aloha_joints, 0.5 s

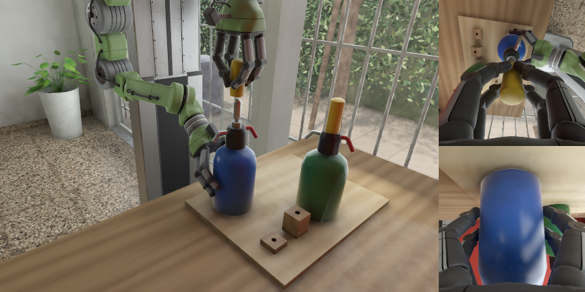R joints -16 -29 12 110 157 47 91, 483 -114 78, 80 11 -59, -13 99 0, 89, tips 19 -53 148, 18 52 147, -18 54 147, -18 -55 147. L joints -37 23 73 21 108 162 157, 493 -116 322, 0 0 -100, -98 -20 0, 1, tips 19 9 145, 18 -8 145, -18 -9 146, -18 10 146. Torso joints 779. Base. Camera 983 -494 478, -74 51 -44, 56 83 2
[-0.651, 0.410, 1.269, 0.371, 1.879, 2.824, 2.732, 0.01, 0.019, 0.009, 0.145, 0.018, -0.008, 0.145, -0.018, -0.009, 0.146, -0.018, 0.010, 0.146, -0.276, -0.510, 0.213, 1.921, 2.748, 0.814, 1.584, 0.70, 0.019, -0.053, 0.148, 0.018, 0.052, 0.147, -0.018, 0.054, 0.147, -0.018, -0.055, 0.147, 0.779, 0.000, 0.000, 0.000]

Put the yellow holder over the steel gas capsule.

[-0.647, 0.373, 1.183, 0.484, 1.902, 2.799, 2.793, 0.00, 0.019, 0.005, 0.143, 0.018, -0.002, 0.143, -0.018, -0.001, 0.143, -0.018, 0.001, 0.143, -0.272, -0.509, 0.211, 1.918, 2.756, 0.804, 1.579, 0.59, 0.019, -0.046, 0.149, 0.018, 0.035, 0.147, -0.018, 0.033, 0.147, -0.018, -0.033, 0.147, 0.779, 0.000, 0.000, 0.000]
